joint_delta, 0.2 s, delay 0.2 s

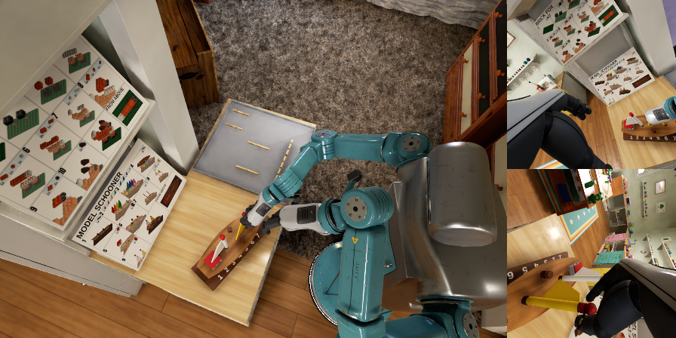R joints 62 24 -52 105 36 -75 -19, 578 -73 229, 51 -24 -83, 40 92 -2, 13, tips 15 27 124, 15 67 125, 7 43 70. L joints 127 18 -62 89 82 -115 68, 448 71 571, 0 0 -100, -100 0 0, 96, tips 15 12 123, 21 -106 124, 4 -106 125. Torso joints 302. Base. Camera 522 294 1273, 4 -47 -88, -100 -7 0

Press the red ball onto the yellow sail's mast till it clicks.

R503499501501503496500502t500499500i500501500m499500504
